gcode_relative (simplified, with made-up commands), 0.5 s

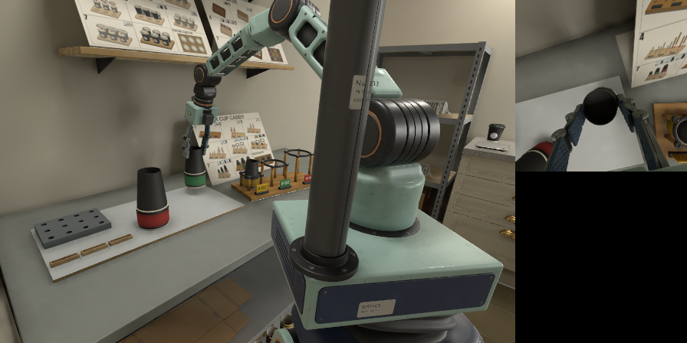R 644 340 176, 25 19 -95, 60 -80 0, 60. Camera -369 276 445, 93 -16 -33, -16 -99 4

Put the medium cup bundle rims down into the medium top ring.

G91 G1 X52.6 Y-86.4 Z50.7 A0.1 B-0.2 C-4.1 S57.5
